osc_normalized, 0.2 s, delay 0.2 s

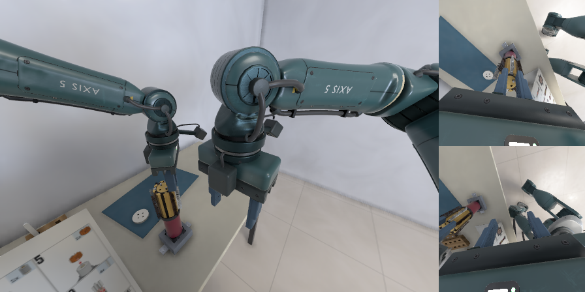R 287 -63 304, 0 1 -100, -71 -70 -1, 64. L 426 66 251, 0 1 -100, -100 -1 0, 18. Base. Head -9 29. Camera 119 -14 530, 86 -13 -49, -15 -99 0

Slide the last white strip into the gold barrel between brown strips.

[0.000, 0.000, 0.000, 0.000, 0.000, 0.000, -0.16, -0.001, 0.006, 0.052, -0.001, 0.000, -0.013, 0.68, 0.000, 0.000, 0.000, 0.000, 0.000]
